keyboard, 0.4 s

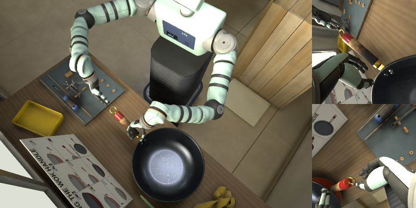R -167 906 445, 71 35 -62, -26 94 23, 15, tips 12 25 105, 18 53 106, 4 53 105. L -25 943 291, -2 84 -55, 86 -26 -43, 26, tips 12 -20 105, 18 -59 105, 3 -59 105. Base. Camera 1070, 6 90 44, 100 -6 0

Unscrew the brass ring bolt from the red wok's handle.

R> d4 f9 s9 L> a1 f17 s11
